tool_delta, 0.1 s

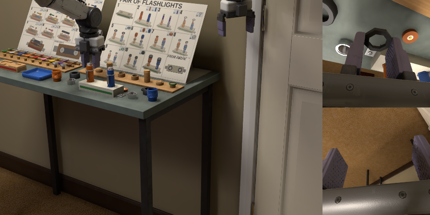R 249 402 1775, 3 100 1, 94 -3 35, 94. L -265 543 1874, 0 100 -3, 92 -1 -40, 33. Base. Camera 609, 0 36 93, 100 1 0

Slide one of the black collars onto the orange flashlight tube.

R500500500 L458521460499490489467 B500500500
